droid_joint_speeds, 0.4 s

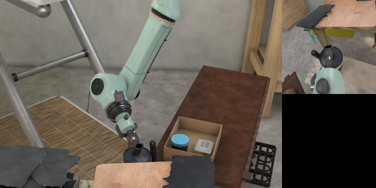R joints -11 97 -22 99 16 -72 -152, 801 -251 233, 88 -24 -42, -26 -97 0, 0. Camera 1446 -869 909, -62 60 -50, 69 72 2

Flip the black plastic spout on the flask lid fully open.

[0.03, 0.32, 0.07, -0.35, 0.44, -0.63, -0.14, 1.00]
